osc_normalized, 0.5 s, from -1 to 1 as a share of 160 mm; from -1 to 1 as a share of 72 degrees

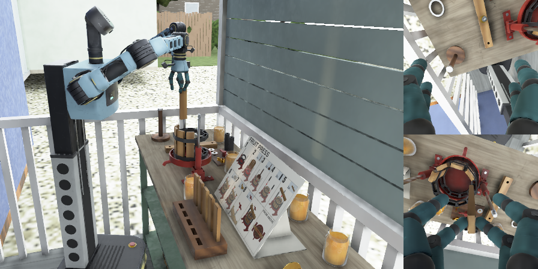R 424 50 402, 0 -1 -100, -59 81 -1, 57, tips 19 -37 131, 19 37 131, -19 13 130, -19 -11 129. L 386 339 436, 0 0 -100, 0 -100 0, 112, tips 19 66 131, 19 -66 131, -19 -66 131, -19 66 131. Base. Camera 573 -1519 742, -2 94 -34, 100 3 2

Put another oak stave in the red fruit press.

[-0.004, 0.026, -0.030, 0.000, 0.000, 0.005, -0.03, 0.000, 0.000, 0.000, 0.000, 0.000, 0.000, 0.000, 0.000, 0.000, 0.000, 0.000, 0.000, 0.001, -0.004, 0.001, 0.000, 0.000, 0.000, -1.00, 0.000, 0.000, 0.000, 0.000, 0.000, 0.000, 0.000, 0.000, 0.000, 0.000, 0.000, 0.000, 0.000, 0.000, 0.000]
